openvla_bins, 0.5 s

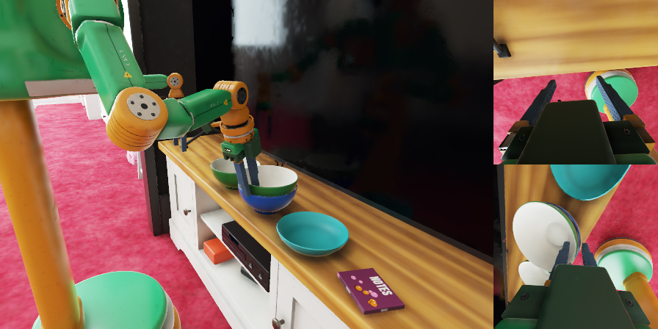R 9 52 702, 18 81 56, -61 53 -59, 24. L -246 -71 1105, -1 94 34, 50 30 -81, 80. Camera 372, 1 -94 -34

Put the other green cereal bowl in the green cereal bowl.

124 112 118 128 128 128 89 128 128 128 128 128 128 255
